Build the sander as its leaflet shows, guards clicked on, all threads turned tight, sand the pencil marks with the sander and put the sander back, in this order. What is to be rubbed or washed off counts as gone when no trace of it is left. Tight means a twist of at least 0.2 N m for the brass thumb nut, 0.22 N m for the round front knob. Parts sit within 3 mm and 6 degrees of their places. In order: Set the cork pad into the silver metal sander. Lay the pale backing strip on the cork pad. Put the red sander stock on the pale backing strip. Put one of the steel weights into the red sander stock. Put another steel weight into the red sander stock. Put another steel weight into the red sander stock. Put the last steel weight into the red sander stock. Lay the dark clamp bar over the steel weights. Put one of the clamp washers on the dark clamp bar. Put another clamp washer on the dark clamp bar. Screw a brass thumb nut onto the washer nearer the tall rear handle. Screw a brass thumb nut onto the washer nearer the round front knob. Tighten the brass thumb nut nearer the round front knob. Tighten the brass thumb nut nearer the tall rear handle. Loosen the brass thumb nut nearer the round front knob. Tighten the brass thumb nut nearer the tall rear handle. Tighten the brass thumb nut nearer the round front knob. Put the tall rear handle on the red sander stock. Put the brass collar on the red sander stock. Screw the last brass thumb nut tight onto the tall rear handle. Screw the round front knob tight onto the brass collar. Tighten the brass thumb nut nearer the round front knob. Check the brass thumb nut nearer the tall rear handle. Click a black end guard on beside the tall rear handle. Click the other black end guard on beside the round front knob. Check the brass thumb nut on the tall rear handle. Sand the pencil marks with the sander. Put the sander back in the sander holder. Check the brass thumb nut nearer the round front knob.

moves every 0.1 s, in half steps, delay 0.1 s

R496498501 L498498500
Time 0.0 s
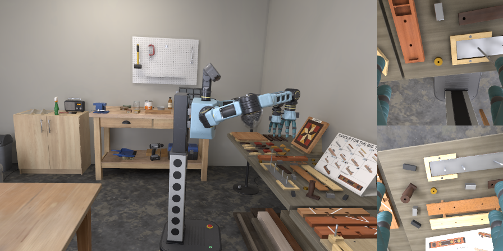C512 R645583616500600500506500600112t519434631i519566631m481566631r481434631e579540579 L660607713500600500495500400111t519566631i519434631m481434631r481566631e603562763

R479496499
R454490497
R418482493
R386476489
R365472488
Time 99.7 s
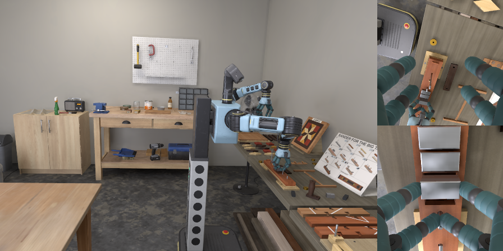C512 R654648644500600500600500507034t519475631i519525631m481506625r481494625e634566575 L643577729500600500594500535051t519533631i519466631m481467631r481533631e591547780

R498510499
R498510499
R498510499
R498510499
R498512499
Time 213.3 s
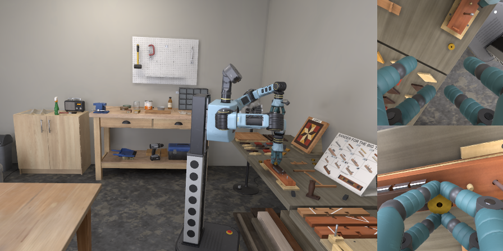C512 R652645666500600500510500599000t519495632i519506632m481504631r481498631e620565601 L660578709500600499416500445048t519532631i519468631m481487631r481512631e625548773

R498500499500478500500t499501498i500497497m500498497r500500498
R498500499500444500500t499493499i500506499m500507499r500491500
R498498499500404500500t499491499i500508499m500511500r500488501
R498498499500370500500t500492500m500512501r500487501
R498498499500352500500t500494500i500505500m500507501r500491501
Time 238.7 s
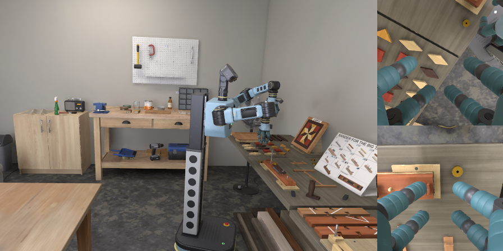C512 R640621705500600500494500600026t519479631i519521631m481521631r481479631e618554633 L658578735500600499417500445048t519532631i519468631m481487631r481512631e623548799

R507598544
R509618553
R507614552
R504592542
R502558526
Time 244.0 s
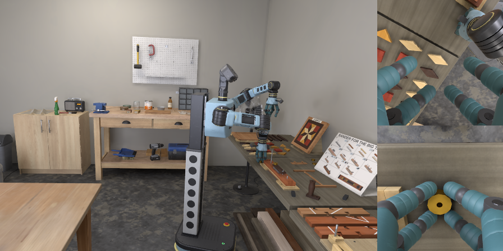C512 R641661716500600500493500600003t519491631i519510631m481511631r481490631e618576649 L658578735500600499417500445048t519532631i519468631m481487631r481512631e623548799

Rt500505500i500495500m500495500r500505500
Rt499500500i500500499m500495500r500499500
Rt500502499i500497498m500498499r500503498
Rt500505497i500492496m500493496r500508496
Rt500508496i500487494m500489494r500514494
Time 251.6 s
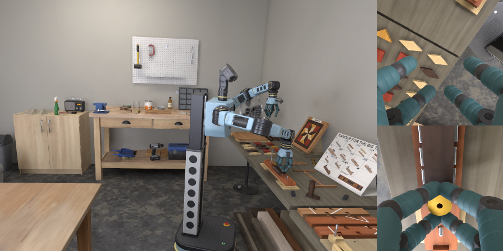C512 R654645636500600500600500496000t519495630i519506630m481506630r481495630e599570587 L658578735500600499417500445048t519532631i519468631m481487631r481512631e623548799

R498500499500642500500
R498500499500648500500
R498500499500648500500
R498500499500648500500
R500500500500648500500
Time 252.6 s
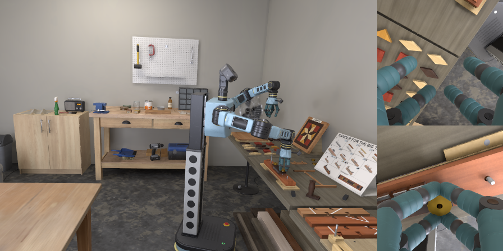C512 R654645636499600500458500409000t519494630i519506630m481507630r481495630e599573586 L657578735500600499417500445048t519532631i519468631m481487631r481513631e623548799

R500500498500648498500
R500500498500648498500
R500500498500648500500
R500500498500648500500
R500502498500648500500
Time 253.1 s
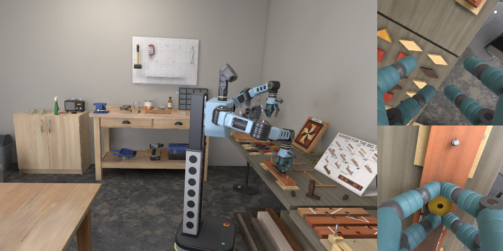C512 R654645636500600500401500488000t519495630i519506630m481507630r481495630e598575586 L657578735500600499417500445048t519532631i519468631m481487631r481512631e623548799

R500500498500648500500
R500500498500650500500
R500500498500650500500
R500500498500650500500
R500500498500648500500
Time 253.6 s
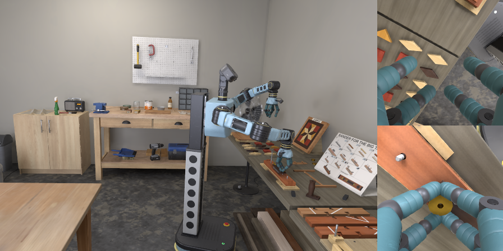C512 R654645636500600500437500578000t519495630i519506630m481507630r481495630e598577586 L657578735500600499417500445048t519532631i519468631m481487631r481513631e623548799

R500502498500648500500
R500502498500648500500
R498500499500642500500
R498500499500604500500
R500500498500560500500
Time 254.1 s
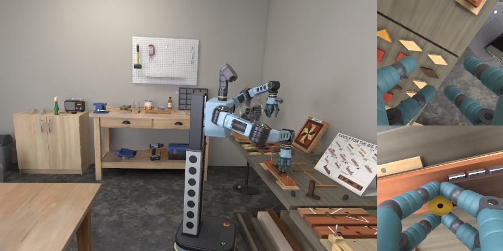C512 R654645636500600500531500595000t519495630i519506630m481507630r481495630e597580586 L657578735500600499417500445048t519532631i519468631m481487631r481512631e623548799

hold
hold
hold
hold
R500500498500486500500t499505498i500491496m500491496r500508496
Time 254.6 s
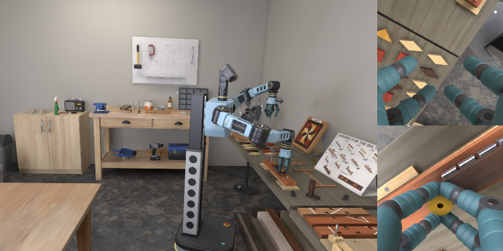C512 R654645636500600500548500588000t519495630i519506630m481507630r481495630e597580586 L657578735500600499417500445048t519532631i519468631m481487631r481513631e623548799

R500500498500466500500t499500499i500498498m500497498r500501498
R500498498500426500500t499493501i500506501m500505501r500493501
R500498498500388500500t500491501i500508501m500508501r500491501
R498498499502360500500t500492501i500508501
R498498500502348500500i500506501r500495501
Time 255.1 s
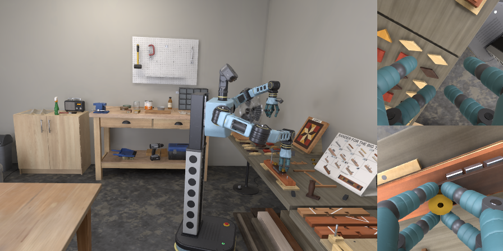C512 R655645636500600500509500600008t519488631i519512631m481511630r481489630e597579586 L658578735500600499417500445048t519532631i519468631m481487631r481512631e623548799

R496498501500342500500t500499500i500503500
R498498500500342500500i500501500e507486502
R498498500500340500500i500499500
R498498499500342500500i500499500
R498498499500340500500
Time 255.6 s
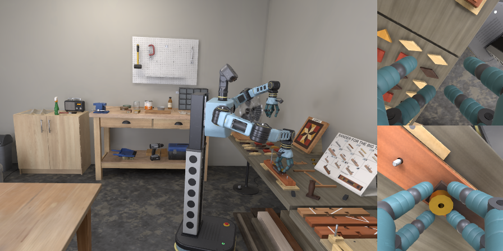C512 R655645636500600500416500555013t519485631i519515631m481515631r481486631e598577586 L658578735500600499417500445048t519532631i519468631m481487631r481512631e623548799

R498498499500342500500
R498498500502340500500
R498498500502342500500
R498498500502340500500
R498498499500340498500e502486500
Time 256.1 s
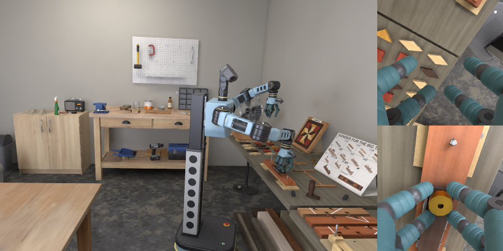C512 R655645636499600500412500452013t519485631i519515631m481515631r481486631e598576586 L658578735500600499417500445048t519532631i519468631m481487631r481513631e623548799

R498498499500340498500
R498498499500342500500
R498498500500342500500
R500498500500342500500
R500498500502340500500
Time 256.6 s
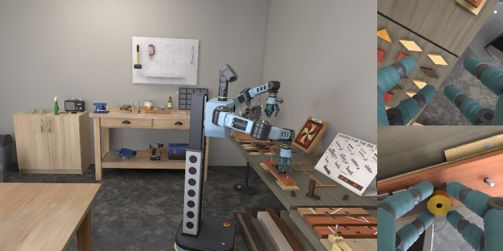C512 R654645636500600500502500400013t519485631i519515631m481515631r481486631e599574586 L658578735500600499417500445048t519532631i519468631m481487631r481513631e623548799

R498498499500340500500
R498498499500340500500
R498498499500342500500
R498500499500342500500
R498500500500342500500e502492501
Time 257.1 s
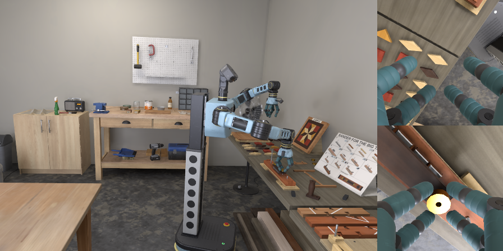C512 R655645636500600500590500456013t519485631i519515631m481515631r481486631e599574586 L658578735500600499417500445048t519532631i519468631m481487631r481512631e623548799

R498500500500340500500
R498498500500348502500
R498498500500390502500
R498498499500436500500
R498500499500474500500
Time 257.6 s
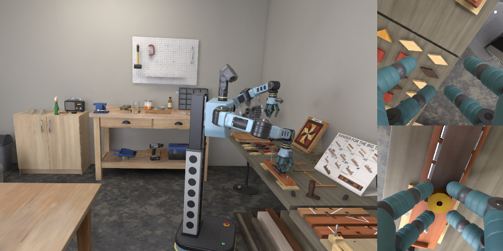C512 R655645636500600500587500549013t519485631i519515631m481515631r481486631e599573586 L658578735500600499417500445048t519532631i519468631m481487631r481512631e623548799

hold
hold
hold
hold
R498498500500514500500t500505500i500495500m500496500r500505500
R498498500500532500500
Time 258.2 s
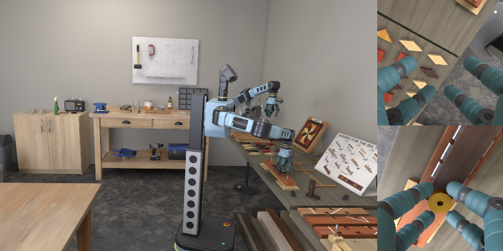C512 R654645636500600500584500554012t519486631i519514631m481514631r481486631e599573586 L658578735500600499417500445048t519532631i519468631m481487631r481512631e623548799

R498498500500572500500t500505500i500495500m500496500r500505500
R498500500500612500500t500505500i500495500m500496500r500505500
R498500500500640498500t500505500i500495500m500496500r500505500
R498500499500652498500t499500500i500495500m500496500r500505500e500500500
R498500499500658498500t500499500i500501500m500495500
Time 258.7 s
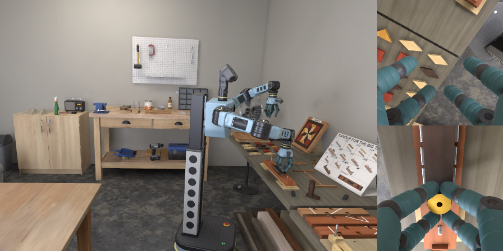C512 R654645636500600500599500486000t519492632i519507631m481509631r481494631e599574586 L658578735500600499417500445048t519532631i519468631m481487631r481512631e623548799

R498500499500658500500t500502499i500498499m500499499r500501499
R498498500500660500500t500507498i500494497m500495497r500505497
R498498500500660500500t500510496i500489495m500490495r500510495
R498498500500660500500t500510496i500487494m500488494r500513494
R498498499500660498500
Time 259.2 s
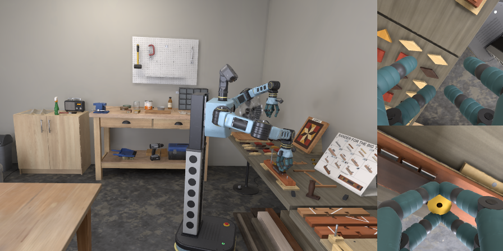C512 R654645636500600500533500406000t519493631i519505631m481507630r481495630e599574586 L658578735500600499417500445048t519532631i519468631m481487631r481512631e623548799

R500498498500660498500e500500500
R500498498500660500500
R500498500500660500500
R500498500500658500500
R500498500498658500500
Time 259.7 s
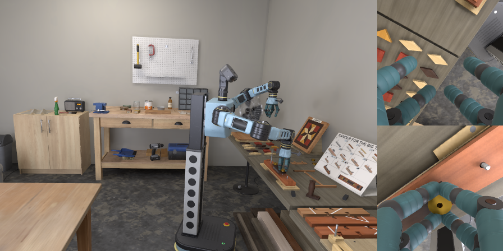C512 R654645636500600500432500427000t519494631i519505631m481507630r481496631e598575586 L657578735500600499417500445048t519532631i519468631m481487631r481512631e623548799

R500498500500660500500
R500498500500660500500
R498498499500660500500
R498498499500660500500
R498498499500660500500e500502500
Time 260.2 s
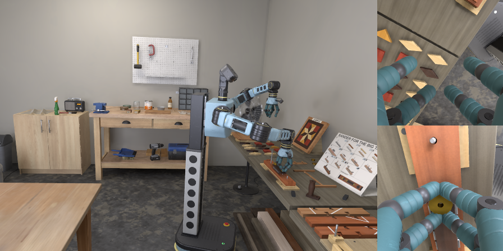C512 R654645636500600500404500527000t519494631i519505631m481508630r481496630e598577586 L658578735500600499417500445048t519532631i519468631m481487631r481512631e623548799

R500498500500660500500
R500498500500660500500
R500498500500660500500
R498498500500658500500
R498498500500658500500
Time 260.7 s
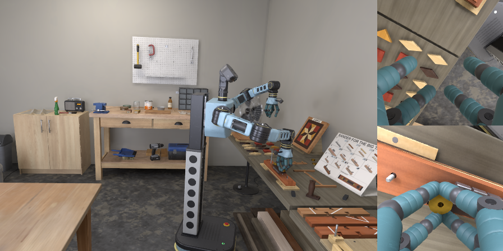C512 R654645636500600500479500598000t519494631i519505631m481508630r481496630e598579586 L657578735500600499417500445048t519532631i519468631m481487631r481513631e623548799

R500498500500652500500
R500498500500612500500
hold
R500498498500526500500
hold
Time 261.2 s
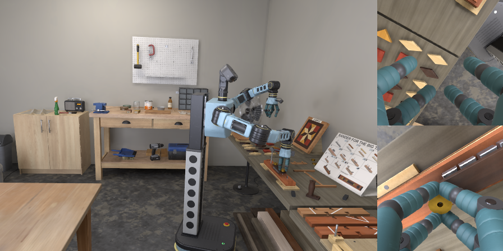C512 R654645636500600500547500588000t519494631i519505631m481508630r481496630e597580586 L657578735500600499417500445048t519532631i519468631m481487631r481513631e623548799

hold
hold
R500498500500486500500t499507496i500490495m500489495r500509495
R500498500500466500500t499501498i500497498m500496498r500501498
R500498500500426500500t500494500i500506500m500504500r500492500
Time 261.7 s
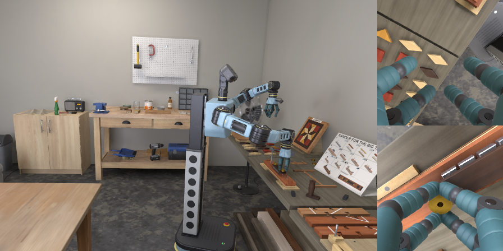C512 R654645636500600500543500590000t519493631i519505631m481508630r481495630e597580586 L658578735500600499417500445048t519532631i519468631m481487631r481512631e623548799

R500498498500388500500t500492501i500509501m500507501r500490501e504486501
R498498499500360500500t500493501i500509501
R498498499500346500500i500508501
R498498500500342500500i500503500
R496500501500340500500r500499500
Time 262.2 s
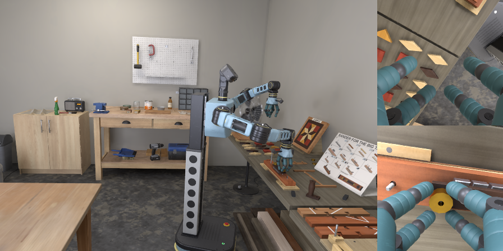C512 R655645636500600500458500591014t519485631i519516632m481514631r481486631e598578586 L658578735500600499417500445048t519532631i519468631m481487631r481512631e623548799

R498500500500340500500
R498498500500340500500i500499500
R498498499500342500500
R498498499500342500500
R498498499500342500500e502488500
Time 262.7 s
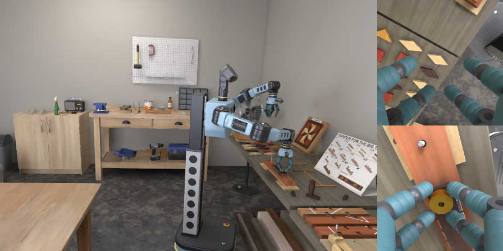C512 R655645636500600500400500504013t519485631i519515631m481514631r481486631e598577586 L658578735500600499417500445048t519532631i519468631m481487631r481512631e623548799

R498500500500340500500
R498500500500340500500
R498498500500340500500
R498498499500340500500
R498498499502340500500
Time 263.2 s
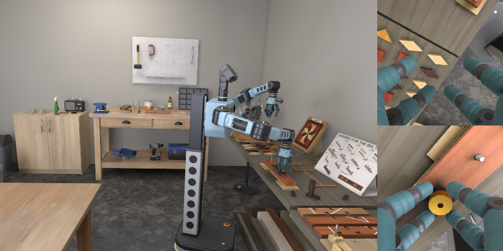C512 R655645636500600499450499413013t519485631i519514631m481514631r481486631e598575586 L658578735500600499417500445048t519532631i519468631m481487631r481512631e623548799

R498500499502342500500
R498500500500342500500e502492501
R498500500500342500500
R498498500500340500500
R498498499500340500500
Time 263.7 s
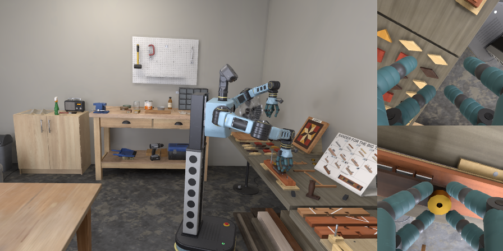C512 R655645636500600500554500416013t519485631i519514631m481514631r481486631e599574586 L658578735500600499417500445048t519532631i519468631m481487631r481512631e623548799

R498498499500340500500
R498498499500340500500
R498500500500340500500
R498500500500342500500e505488503
R498500500500350500500
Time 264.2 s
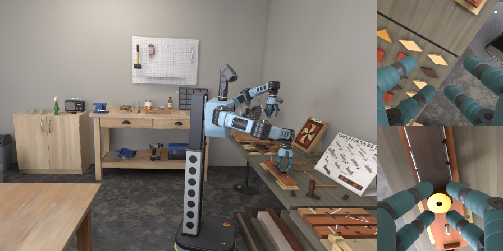C512 R654645636500600500600500509013t519485631i519514631m481514631r481486631e599573586 L658578735500600499417500445048t519532631i519468631m481487631r481513631e623548799

R498498500500390500500
R498498500500436502500
hold
hold
R498498499500498500500
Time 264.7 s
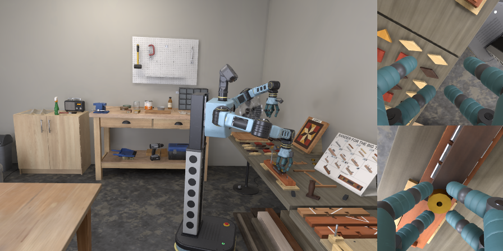C512 R655645636500600500584500554013t519485631i519514631m481514631r481486631e599572586 L658578735500600499417500445048t519532631i519468631m481487631r481513631e623548799

hold
hold
R498500499500514500500t500506500i500494500m500495500r500506500
R498500499500532500500
R498500500500572500500t500506500i500494500m500495500
R498500500500612498500t500506500i500494500m500494500r500506500
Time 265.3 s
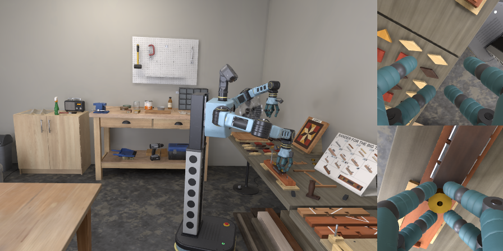C512 R654645636500600500591500542003t519490631i519510632m481510631r481491631e599572586 L658578735500600499417500445048t519532631i519468631m481487631r481513631e623548799

R498500500500640498500t500506500i500494500m500495500r500505500
R498500499500652500500t500502499i500498499m500498499r500502499
R498500499500658500500t500504497i500494497m500494497r500506497
R500500498500660500500t500507495i500489494m500490494r500510494
R498500499500660500500t500509495i500487493m500487493r500512493
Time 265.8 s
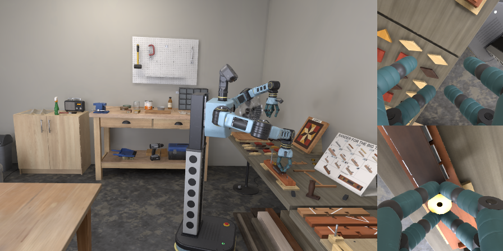C512 R654645636500600500584500445000t519493631i519506631m481507631r481494631e599574586 L658578735500600499417500445048t519532631i519468631m481487631r481513631e623548799

R498498499500658500500t500509496i500487494m500487494r500512494e500502500
R498498499500658500500
R498498500498660500500
R498498500498660499500
R498498500498660499500
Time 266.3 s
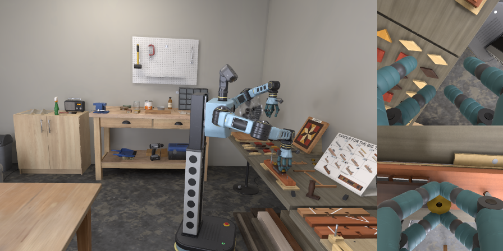C512 R654645636499600500490500400000t519494630i519505631m481506630r481494630e598575586 L658578735500600499417500445048t519532631i519468631m481487631r481512631e623548799

R500498500500660498500
R500498500500660500500
R500498498500660500500e503502503
R500498498500660500500
R500498498500660500500
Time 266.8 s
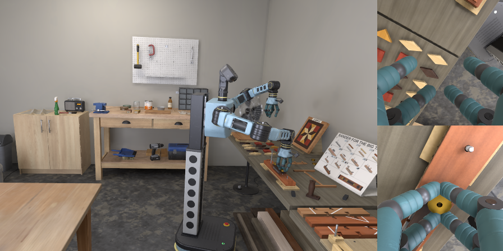C512 R654645636500600500407500462000t519494630i519506631m481506630r481494630e598576586 L658578735500600499417500445048t519532631i519468631m481487631r481513631e623548799

R500498498500660500500
R500498498500658500500
R500498498500658500500
R500498498500660500500
R500498498500660500500
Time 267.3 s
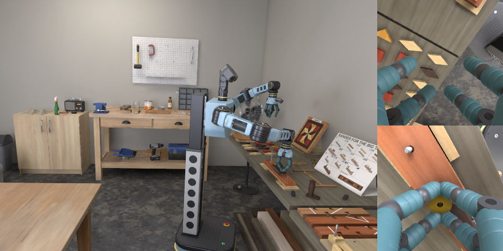C512 R654645636500600500424500564000t519494630i519506631m481506630r481495630e598578586 L658578735500600499417500445048t519532631i519468631m481487631r481512631e623548799

R500498498500660500500e503504503
R500498498500660500500
R500498498498660500500
R500498498500652500500
R500498498500612500500
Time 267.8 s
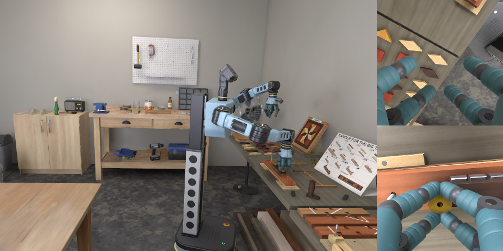C512 R654645636500600500521500598000t519494630i519506631m481506630r481495630e598579586 L658578735500600499417500445048t519532631i519468631m481487631r481512631e623548799

hold
hold
hold
hold
hold
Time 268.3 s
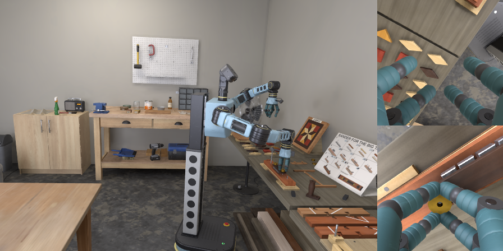C512 R654645636500600500548500588000t519494630i519506631m481506630r481495630e597580586 L658578735500600499417500445048t519532631i519468631m481487631r481512631e623548799

R497498497500486500500t499506497i500489494m500490495r500510495
R497498497500468500500t499500499i500497497m500497498r500502498
R498498499500428500500t499494500i500506499m500506500r500494500
R500498498500388500500t500491501i500508500m500509501r500491501
R498498499500358500500t500492501i500508501
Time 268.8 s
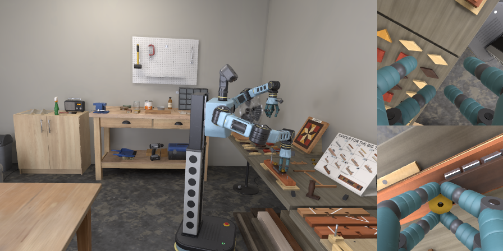C512 R654645636500600500519500598004t518490630i519510630m481509630r481490630e597580586 L658578735500600499417500445048t519532631i519468631m481487631r481513631e623548799

R498498499500346500500t500495501i500506501m500506501e504486501
R498500500500342500500i500503500m500502500
R498498500500342500500i500501500r500499500
R498500500500342500500i500499500
R498498500500342500500
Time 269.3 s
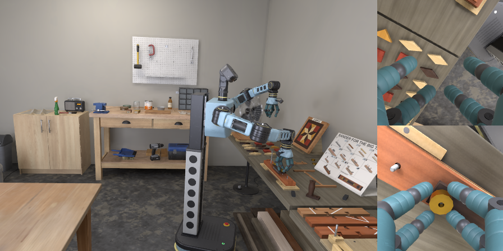C512 R654645636500600500423500564014t519485631i519515631m481514631r481485631e598578586 L658578735500600499417500445048t519532631i519468631m481487631r481512631e623548799

R498498499500340500500t500501500
R498498499500340500500
R498500499502340500500
R498500500502342500500e502488500
R498500500502342500500
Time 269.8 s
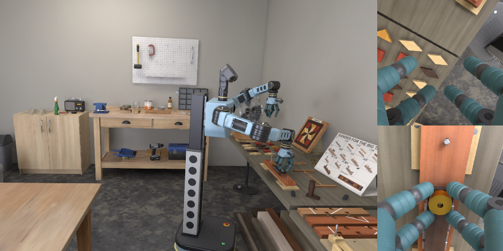C512 R654645636500600500408500462012t519486631i519514631m481514631r481485631e598576586 L658578735500600499417500445048t519532631i519468631m481487631r481512631e623548799

R498498500500340500500
R498498500500340500500
R498498499500340500500
R498498499502342500500
R498498499502342500500
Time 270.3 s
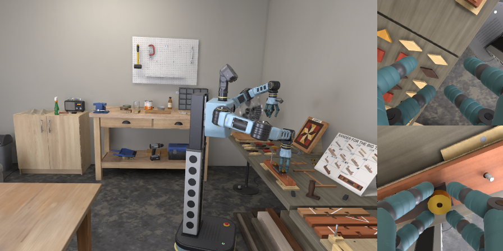C512 R654645636499600500491500400012t519486631i519514631m481514631r481485631e598575586 L658578735500600499417500445048t519532631i519468631m481487631r481513631e623548799

R498500499502342500500
R498500500500340500500e502490501
R498500500500340500500
R498498500500340500500
R498498499500342500500
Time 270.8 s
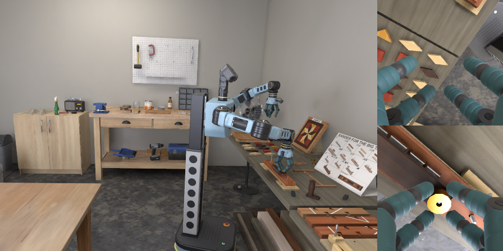C512 R654645636500600500584500446012t519486631i519514631m481514631r481485631e599573586 L658578735500600499417500445048t519532631i519468631m481487631r481513631e623548799

R498498499502342500500
R498498499502342500500
R498500500500348500500
R498500500500388500500
hold
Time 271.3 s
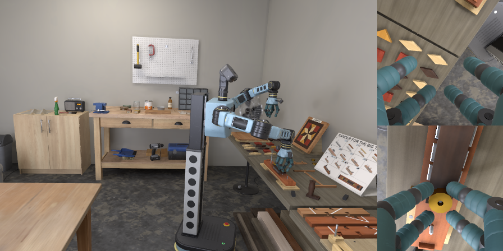C512 R654645636500600500590500544012t519486631i519514631m481514631r481485631e599573586 L658578735500600499417500445048t519532631i519468631m481487631r481512631e623548799

R500498500500474500500
hold
hold
hold
hold
R498500499500514500500t500505500i500495500m500496500r500505500
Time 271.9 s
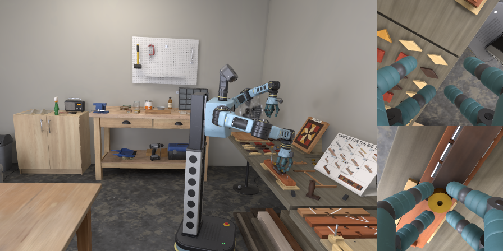C512 R655645636500600500584500554012t519486631i519514631m481514631r481485631e599573586 L658578735500600499417500445048t519532631i519468631m481487631r481512631e623548799

R496500499500532500500
R496500499500572500500t500505500i500495500m500496500r500505500e502494501
R498500500500612500500t500505500m500495500r500505500
R498498500500640500500t500500499i500500499r500505500
R498500499500652500500i500501500m500496500r500505500
